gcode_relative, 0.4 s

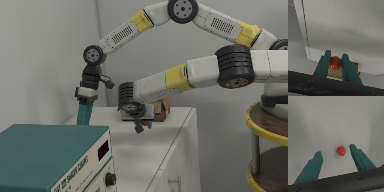R 742 -478 104, 31 0 -95, 60 78 20, 63. L 538 -381 84, -48 -60 -64, 78 -63 0, 25. Camera 1251 995 642, -45 -85 -28, -87 48 -8

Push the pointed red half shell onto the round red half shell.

T1 G91 G1 X62.3 Y-10.4 Z-37.5 A-10.5 B2.4 C-1.8 S62.8
T2 G91 G1 X0.0 Y-0.1 Z0.0 A0.0 B0.0 C0.0 S15.9
